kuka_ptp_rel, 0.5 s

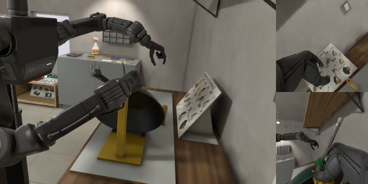R joints 30 30 -23 105 108 -56 -3, 472 -30 328, -33 85 -42, 70 52 50, 13, tips 15 21 91, 14 55 92, 5 37 57, -9 34 51, -18 34 46. L joints 125 68 -124 112 62 -46 52, 573 300 344, 26 -2 -97, -96 8 -26, 20, tips 13 -17 105, 13 -62 105, 5 -37 62, -8 -33 55, -18 -33 50. Torso joints 784. Base. Camera 602 -727 538, -11 94 -33, 99 15 8

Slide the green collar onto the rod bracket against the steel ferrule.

R: PTP_REL {A1 0.03, A2 -0.08, A3 -0.09, A4 -0.04, A5 -0.09, A6 0.06, A7 0.01}
R: GRIP(11.1)
R: SET_index({index_x -0.2, index_y 1.9, index_z 1.0})
L: PTP_REL {A1 -0.02, A2 -0.01, A3 -0.01, A4 -0.05, A5 0.03, A6 0.04, A7 -0.04}
L: GRIP(20.3)
